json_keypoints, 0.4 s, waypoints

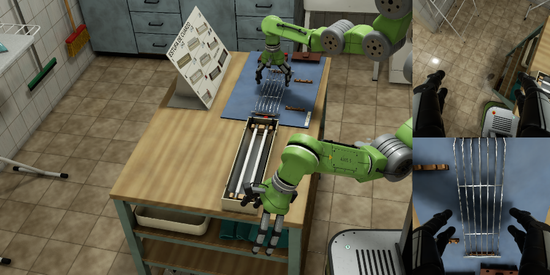R 450 -534 71, -1 1 -100, 98 -22 -1, 104, tips 18 -60 147, 18 59 147, -18 60 147, -18 -60 147. L 505 398 274, 43 8 -90, 21 -98 1, 126, tips 18 74 147, 18 -74 147, -18 -74 147, -18 74 147. Base. Camera 464 1168 1246, 13 -75 -65, -99 -9 -10
{"right": {"points": [451.0, -534.9, 191.4, 389.7, -520.3, 72.1, 510.3, -547.2, 70.8], "thumb": [18.3, -60.2, 147.0], "index": [18.4, 59.3, 147.0], "middle": [-18.4, 59.8, 146.9], "ring": [-18.4, -59.5, 146.7]}, "left": {"points": [452.8, 387.7, 382.2, 520.2, 326.2, 275.4, 489.2, 468.9, 273.5], "thumb": [18.4, 74.0, 146.6], "index": [18.4, -74.1, 146.5], "middle": [-18.4, -74.1, 146.5], "ring": [-18.4, 74.1, 146.5]}, "base": [0.0, 0.0, 0.000]}

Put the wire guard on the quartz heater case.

{"right": {"points": [451.0, -530.9, 176.0, 390.9, -516.6, 55.9, 511.4, -544.6, 56.0], "thumb": [18.3, -60.4, 147.0], "index": [18.4, 59.6, 146.9], "middle": [-18.4, 59.6, 146.8], "ring": [-18.4, -59.8, 146.7]}, "left": {"points": [452.4, 388.9, 381.9, 519.9, 327.2, 275.2, 488.7, 470.0, 273.1]}, "base": [0.1, 0.0, 0.000]}
